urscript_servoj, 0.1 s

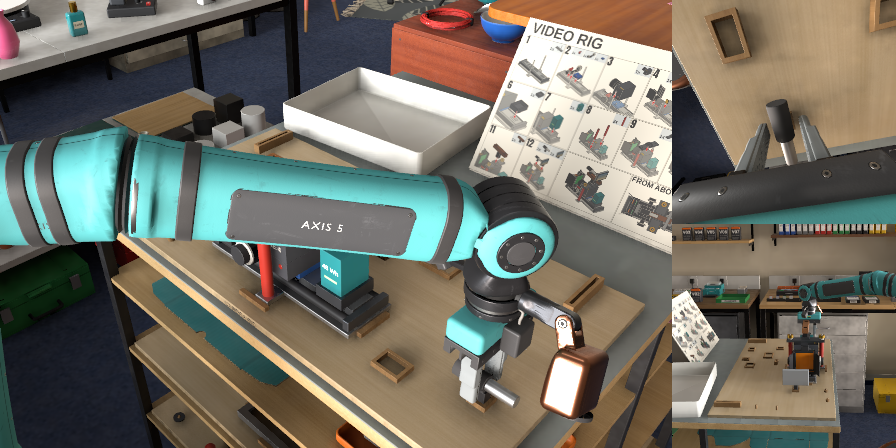R joints 55 4 98 0 77 52, 425 -523 47, 0 0 -100, 95 -30 0, 39. Base. Camera -151 -637 665, 73 39 -57, 47 -88 -1
servoj([0.9628, 0.0751, 1.7170, -0.0017, 1.3473, 0.9127])
rq_move(164)
set_base([0.000, 0.000, 0.0000])

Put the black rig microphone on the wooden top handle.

servoj([0.9660, 0.0776, 1.7139, 0.0063, 1.3527, 0.9076])
rq_move(254)
set_base([0.000, 0.000, -0.0002])
